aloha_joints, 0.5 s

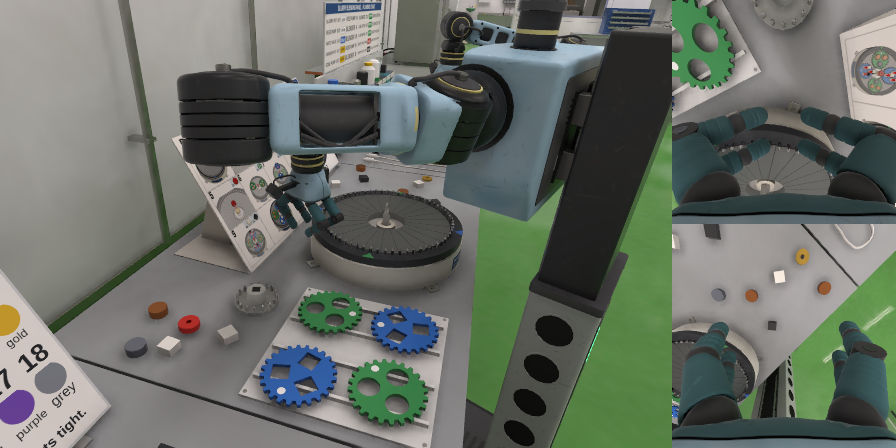R joints 90 89 -74 130 -79 102 -17, 343 -331 225, 0 0 -100, -50 -86 0, 112, tips 19 -66 131, 19 66 131, -19 66 131, -19 -66 131. L joints 105 68 -117 137 -96 76 64, 333 212 93, 0 -1 -100, 100 -8 0, 28, tips 19 22 109, 19 -22 109, -19 -22 109, -19 22 109. Torso joints 683. Base. Camera -170 751 503, 55 -69 -47, -77 -64 3
[1.824, 1.180, -2.041, 2.388, -1.674, 1.327, 1.119, 0.25, 0.019, 0.022, 0.109, 0.019, -0.022, 0.109, -0.019, -0.022, 0.109, -0.019, 0.022, 0.109, 1.575, 1.551, -1.287, 2.270, -1.385, 1.786, -0.305, 1.00, 0.019, -0.066, 0.131, 0.019, 0.066, 0.131, -0.019, 0.066, 0.131, -0.019, -0.066, 0.131, 0.683, 0.000, 0.000, 0.000]

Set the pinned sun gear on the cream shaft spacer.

[1.762, 1.561, -2.098, 2.244, -1.784, 1.303, 0.444, 0.25, 0.019, 0.022, 0.109, 0.019, -0.022, 0.109, -0.019, -0.021, 0.109, -0.019, 0.022, 0.108, 1.572, 1.549, -1.289, 2.269, -1.389, 1.785, -0.305, 1.00, 0.019, -0.066, 0.131, 0.019, 0.066, 0.131, -0.019, 0.066, 0.131, -0.019, -0.066, 0.131, 0.684, 0.000, 0.000, 0.000]
